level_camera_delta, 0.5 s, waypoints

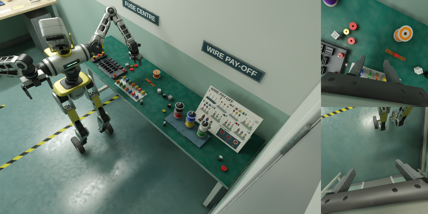R -636 879 825, 0 100 0, 72 0 69, 110. L -145 1150 1453, 13 98 18, 81 0 -59, 50. Base. Camera 1315, 3 77 64, 100 -4 0

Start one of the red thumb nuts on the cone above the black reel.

R501500500500500500500 L500500500500500500500 B481500500
